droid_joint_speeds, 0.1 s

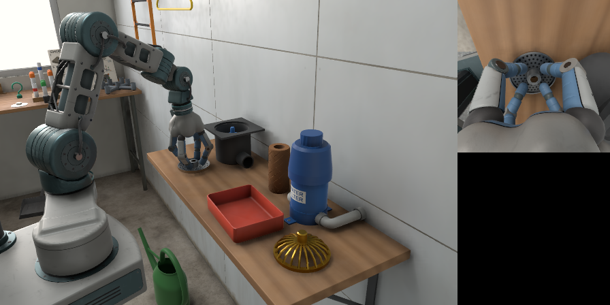R joints -70 58 20 107 4 48 68, 508 221 23, 10 -3 -99, 51 -86 8, 41, tips 0 -30 158, 30 0 157, 0 30 157, -30 0 157. Torso joints 527. Base. Camera -103 -670 484, 60 70 -38, 75 -66 -4

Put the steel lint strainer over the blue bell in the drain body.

[0.00, 0.00, 0.00, 0.01, 0.00, -0.01, 0.00, 0.75, 0.000, 0.036, -0.001, -0.027, 0.000, 0.001, 0.000, -0.020, 0.000, 0.026, 0.000, -0.001, 0.000, 0.000, 0.000, 0.00]
